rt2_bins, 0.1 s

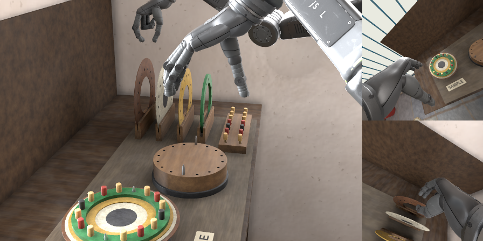R 675 -338 332, 0 22 -98, 100 -4 -1, 27, tips 15 26 124, 23 68 125, 6 68 125, -10 40 66, -21 39 59. L 415 318 393, 0 0 -100, -100 5 0, 96, tips 15 12 123, 21 -106 124, 4 -106 125, -13 -107 122, -28 -104 102. Base. Camera 347 998 620, 15 -91 -39, -99 -16 0

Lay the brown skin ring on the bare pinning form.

0 132 122 120 129 127 129 183 128 128 128 128 128 128 128 128 128 128 128 128 128 128 128 128 128 128 128 128 128 0 128 128 128 128 128 128 128 128 128 128 128 128 128 128 128 128 128 128
